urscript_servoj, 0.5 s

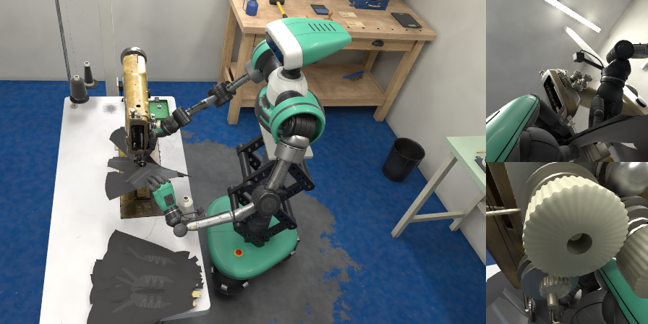R joints 44 6 -53 90 3 -68 97, 572 112 199, 26 60 -76, 91 -41 -1, 0, tips 15 38 124, 16 57 125, 7 44 65, -11 43 57, -22 41 52. L joints 18 27 -8 62 -28 78 67, 519 212 190, 48 -86 -16, -7 15 -99, 0, tips 15 -37 126, 22 -52 126, 3 -50 126, -12 -47 122, -27 -49 110. Torso joints 306. Base. Camera 540 1251 1367, -22 -67 -71, -98 15 16
servoj([0.7734, 0.1075, -0.9289, 1.5643, 0.0598, -1.1855, 1.6901]) # right
rq_move(255) # right
set_thumb([0.015, 0.038, 0.124]) # right
set_index([0.016, 0.057, 0.125]) # right
set_middle([0.007, 0.044, 0.065]) # right
set_ring([-0.011, 0.043, 0.057]) # right
set_little([-0.022, 0.041, 0.052]) # right
servoj([0.3179, 0.4790, -0.1350, 1.0825, -0.4859, 1.3545, 1.1654]) # left
rq_move(255) # left
set_thumb([0.015, -0.037, 0.126]) # left
set_index([0.022, -0.052, 0.126]) # left
set_middle([0.003, -0.050, 0.126]) # left
set_ring([-0.012, -0.047, 0.122]) # left
set_little([-0.027, -0.049, 0.110]) # left
set_torso([0.306])
set_base([0.000, 0.000, 0.0000])

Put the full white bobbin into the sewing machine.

servoj([0.7736, 0.1067, -0.9290, 1.5624, 0.0598, -1.1849, 1.6899]) # right
rq_move(240) # right
set_thumb([0.015, 0.031, 0.125]) # right
set_index([0.015, 0.062, 0.126]) # right
set_middle([0.006, 0.043, 0.072]) # right
set_ring([-0.011, 0.042, 0.062]) # right
set_little([-0.021, 0.039, 0.056]) # right
servoj([0.3174, 0.4794, -0.1355, 1.0841, -0.4872, 1.3531, 1.1652]) # left
set_thumb([0.017, -0.057, 0.118]) # left
set_index([0.019, -0.039, 0.121]) # left
set_middle([0.004, -0.044, 0.123]) # left
set_ring([-0.012, -0.048, 0.122]) # left
